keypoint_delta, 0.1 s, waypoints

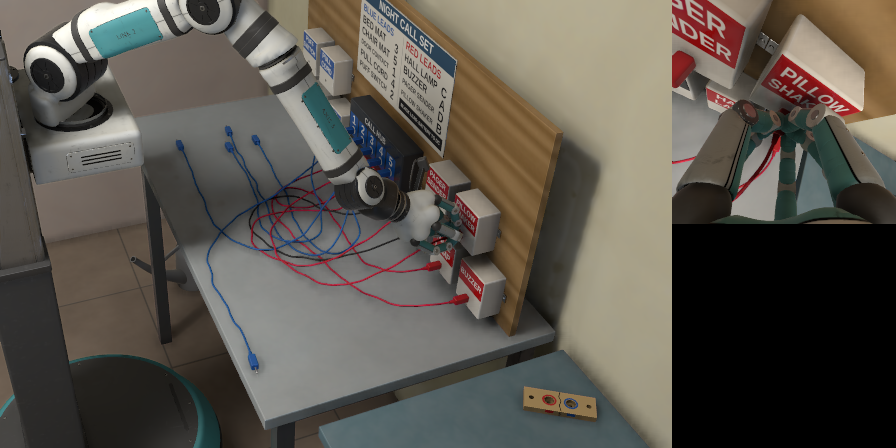R 274 1018 1335, 76 58 30, 18 26 -95, 6, tips 0 -9 141, 5 -2 139, 5 8 141, -3 13 143, -11 -10 143. Base. Camera 1201, 3 60 80, 100 -5 0

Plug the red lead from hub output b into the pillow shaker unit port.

R504497501499497506501500498t500499500i501500500m500501500r500501500l499500500 B499500500
